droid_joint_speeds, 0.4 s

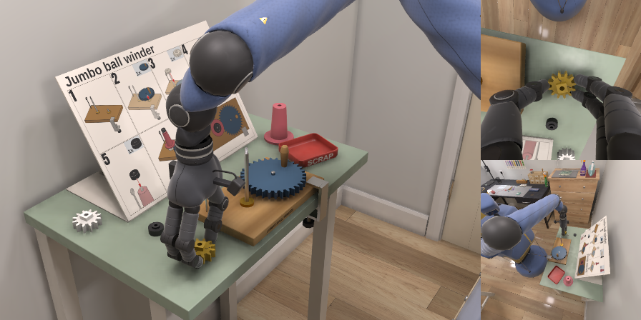R joints 130 3 -102 108 -67 35 93, 556 202 26, 0 1 -100, -26 96 1, 43, tips 0 -33 177, 15 33 178, -15 32 178. Torso joints 318. Base. Camera -44 681 651, 62 -60 -51, -70 -71 -1

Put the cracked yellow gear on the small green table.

[0.00, -0.01, -0.01, 0.00, 0.00, -0.01, -0.01, 0.82, 0.000, -0.003, 0.000, 0.000, 0.005, 0.001, 0.000, 0.003, 0.000, 0.000, 0.000, 0.000, 0.000]
